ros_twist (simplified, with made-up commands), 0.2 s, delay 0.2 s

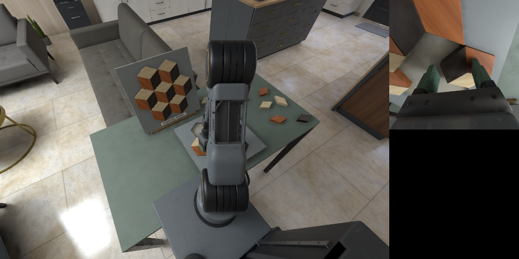R 307 -151 883, -1 0 -100, 2 100 0, 68. Base. Camera 1 128 1600, 48 -31 -82, -54 -84 0

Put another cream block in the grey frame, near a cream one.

twist: {linear: {x: 0.037, y: 0.062, z: 0.060}, angular: {x: 0.00, y: 0.00, z: -0.19}}
gripper: {position: 0.068}
cmd_vel: {linear: {x: 0.000, y: 0.000}, angular: {z: 0.00}}
